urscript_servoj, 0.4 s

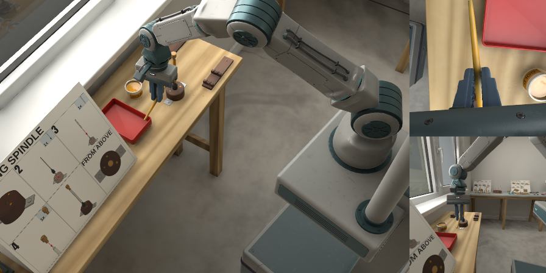R joints -31 49 -20 85 31 51 67, 608 219 101, -4 14 -99, 94 35 1, 9. Torso joints 516. Base. Camera -137 807 1276, 38 -41 -83, -74 -68 -1
servoj([-0.5452, 0.8617, -0.3428, 1.4921, 0.5357, 0.8878, 1.1758])
rq_move(235)
set_torso([0.516])
set_base([0.000, 0.000, 0.0000])

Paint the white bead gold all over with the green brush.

servoj([-0.5421, 0.8747, -0.3371, 1.4941, 0.5408, 0.8727, 1.1715])
rq_move(255)
set_base([0.000, 0.000, -0.0002])
